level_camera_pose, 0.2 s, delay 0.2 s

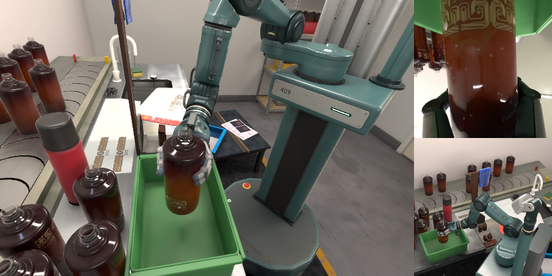R -26 290 284, -17 29 -94, 98 -1 -18, 55, tips 0 -37 121, 10 34 123, -10 31 122. Camera 492, 5 58 81, 100 -8 0
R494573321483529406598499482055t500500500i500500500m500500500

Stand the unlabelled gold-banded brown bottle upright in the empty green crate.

R494577320483529406598499482040t500533491i500469492m500471493
